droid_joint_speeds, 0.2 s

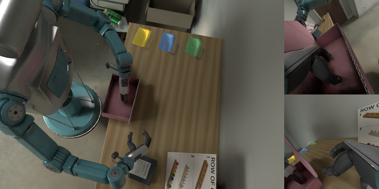R joints 34 27 1 83 84 -79 9, 540 -212 947, -21 84 -50, 97 24 0, 46, tips 15 16 124, 21 77 125, 4 77 125. L joints 44 24 -54 102 55 -68 -19, 430 18 817, 0 0 -100, -27 96 0, 66, tips 15 -6 125, 21 -86 125, 4 -88 125. Torso joints 291. Base. Camera 501 -336 1919, 3 31 -95, 99 15 8

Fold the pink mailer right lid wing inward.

[-0.23, -0.11, -0.08, 0.48, -0.16, 0.15, 0.30, 0.52, 0.000, 0.000, 0.000, 0.000, 0.000, 0.000, 0.000, 0.000, 0.000, 0.00, -0.01, -0.01, 0.00, -0.01, -0.01, 0.01, 0.30, 0.000, 0.000, 0.000, 0.000, 0.000, 0.000, 0.000, 0.000, 0.000, 0.000, 0.000, 0.000, 0.00]
